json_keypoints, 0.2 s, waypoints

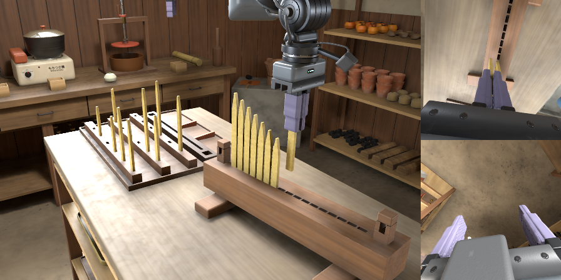R 396 -431 1193, 0 0 -100, 0 -100 0, 94. L -76 882 1107, 1 0 -100, 71 70 0, 6. Base. Camera 20 1610 1376, 9 -92 -39, -100 -9 -1
{"right": {"points": [396.4, -430.7, 1312.9, 396.4, -373.6, 1192.9, 396.4, -487.6, 1192.8]}, "left": {"points": [-76.7, 882.0, 1227.5, -66.7, 890.9, 1107.5, -85.3, 872.8, 1107.4]}, "base": [0.0, 0.0, 0.000]}

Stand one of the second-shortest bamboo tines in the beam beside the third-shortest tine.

{"right": {"points": [396.6, -430.8, 1313.0, 396.6, -373.7, 1193.0, 396.6, -487.7, 1193.0]}, "left": {"points": [-63.2, 898.5, 1210.2, -56.4, 905.2, 1090.2, -70.6, 891.1, 1090.2]}, "base": [0.1, 0.1, -0.001]}
